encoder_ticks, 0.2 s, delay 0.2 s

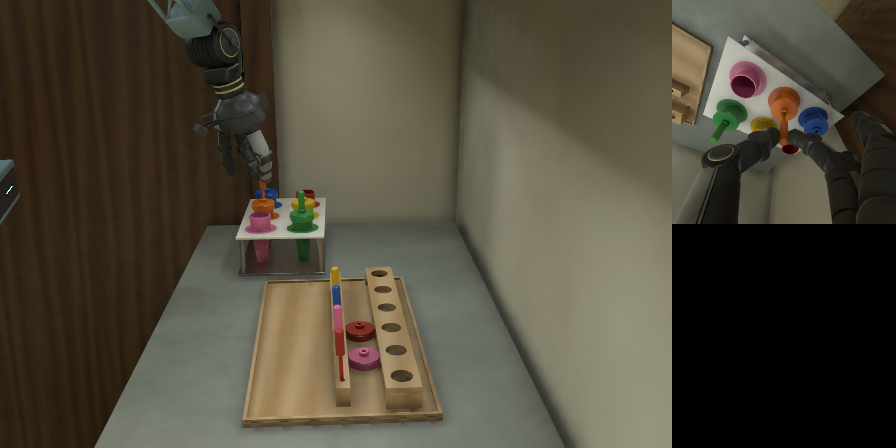R joints 4 25 27 120 -30 23 -64, 658 204 187, 28 10 -95, -33 95 0, 8, tips 0 -17 176, 30 95 176, 0 14 178, -30 94 176. Torso joints 567. Camera 508 -1234 570, 20 92 -33, 98 -22 -2
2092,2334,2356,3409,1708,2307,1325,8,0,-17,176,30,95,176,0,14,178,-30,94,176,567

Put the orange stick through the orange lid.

2065,2355,2323,3417,1679,2275,1353,0,0,-15,175,30,95,176,0,12,177,-30,94,176,567
